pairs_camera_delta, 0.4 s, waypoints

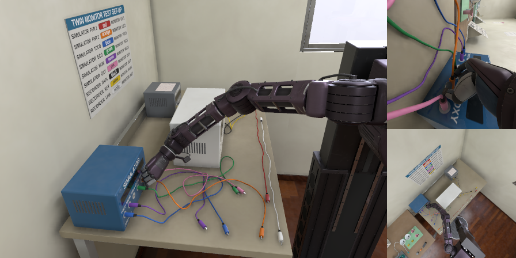R -174 186 942, -70 56 44, -15 49 -86, 1, tips 19 31 89, 15 49 91, 6 38 53, -9 36 46, -19 36 42. Base. Camera 666, -4 -87 -49

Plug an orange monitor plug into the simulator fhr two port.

position x=-6 y=-1 z=+5 rotation rx=+2.0 ry=+0.4 rz=+0.2 grip=-1 thumb thumb_x=-2 thumb_y=+15 thumb_z=-8 index index_x=+4 index_y=-19 index_z=-13 middle middle_x=+0 middle_y=+0 middle_z=+0 ring ring_x=+0 ring_y=+0 ring_z=+0 little little_x=+0 little_y=+0 little_z=+1 | base forward=+0 left=+0 turn_left=+0.0
